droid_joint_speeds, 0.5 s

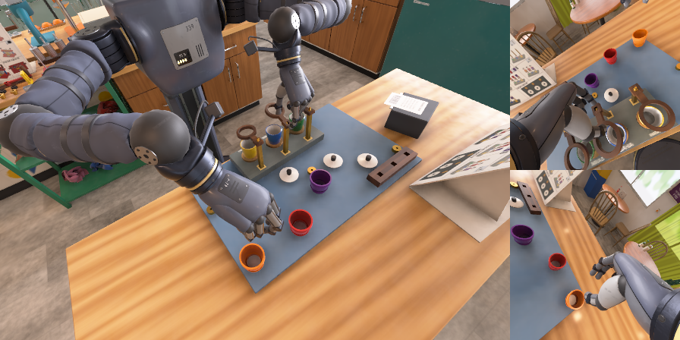R joints 91 39 -82 76 83 -62 8, 680 -181 196, 0 0 -100, 86 50 0, 35, tips 15 22 124, 24 72 125, 6 72 125, -10 40 66, -21 39 60. L joints 83 42 -76 120 67 -85 75, 477 82 164, -19 -15 -97, -98 9 18, 28, tips 15 -17 124, 16 -76 125, 7 -45 63, -11 -43 56, -22 -42 51. Torso joints 698. Base. Camera 860 -269 589, -54 32 -78, 61 78 -10

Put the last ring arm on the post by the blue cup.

[-0.01, 0.00, 0.00, 0.00, 0.00, 0.01, 0.00, 0.64, 0.000, 0.000, 0.000, 0.000, 0.000, 0.000, 0.000, 0.000, 0.000, 0.000, 0.000, 0.000, 0.000, 0.000, 0.000, 0.07, -0.15, -0.24, 0.21, -0.47, -0.22, 0.22, 0.86, 0.000, 0.000, 0.000, 0.000, 0.000, 0.000, 0.000, 0.000, 0.000, 0.000, 0.000, 0.000, 0.000, 0.000, 0.000, 0.005, 0.000, 0.000, 0.000]
